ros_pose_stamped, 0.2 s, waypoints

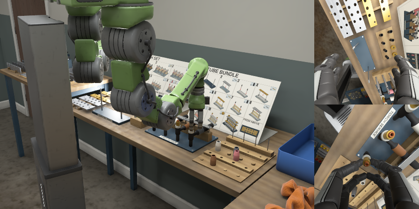R 471 20 957, 0 0 -100, 56 83 0, 11, tips 18 -13 147, 18 14 146, -18 5 143, -18 -6 143. L 301 588 1069, 0 0 -100, 100 -9 0, 126, tips 18 74 147, 18 -74 147, -18 -74 147, -18 74 147. Base. Camera -263 -995 1529, 44 82 -35, 88 -48 0
right_pose: {position: {x: 0.4705, y: 0.0198, z: 0.9571}, orientation: {x: -0.291, y: -0.957, z: 0.000, w: 0.000}}
right_gripper: {position: 0.0111}
right_thumb: {thumb_x: 0.0184, thumb_y: -0.0131, thumb_z: 0.1467}
right_index: {index_x: 0.0184, index_y: 0.0140, index_z: 0.1464}
right_middle: {middle_x: -0.0184, middle_y: 0.0050, middle_z: 0.1430}
right_ring: {ring_x: -0.0184, ring_y: -0.0059, ring_z: 0.1429}
left_pose: {position: {x: 0.3013, y: 0.5883, z: 1.0686}, orientation: {x: -0.738, y: -0.675, z: 0.000, w: 0.001}}
left_gripper: {position: 0.1261}
left_thumb: {thumb_x: 0.0184, thumb_y: 0.0740, thumb_z: 0.1466}
left_index: {index_x: 0.0184, index_y: -0.0741, index_z: 0.1465}
left_middle: {middle_x: -0.0184, middle_y: -0.0741, middle_z: 0.1465}
left_ring: {ring_x: -0.0184, ring_y: 0.0741, ring_z: 0.1465}
base: {forward: 0.0000, left: 0.0000, turn_left: 0.000}

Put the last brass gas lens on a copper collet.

right_pose: {position: {x: 0.4627, y: 0.0136, z: 0.9554}, orientation: {x: -0.540, y: -0.842, z: 0.001, w: 0.000}}
right_gripper: {position: 0.0003}
right_thumb: {thumb_x: 0.0186, thumb_y: 0.0033, thumb_z: 0.1396}
right_index: {index_x: 0.0184, index_y: -0.0101, index_z: 0.1353}
right_middle: {middle_x: -0.0184, middle_y: -0.0087, middle_z: 0.1362}
right_ring: {ring_x: -0.0184, ring_y: 0.0077, ring_z: 0.1361}
left_pose: {position: {x: 0.3014, y: 0.5885, z: 1.0684}, orientation: {x: -0.738, y: -0.675, z: 0.000, w: 0.001}}
base: {forward: 0.0001, left: 0.0000, turn_left: 0.000}
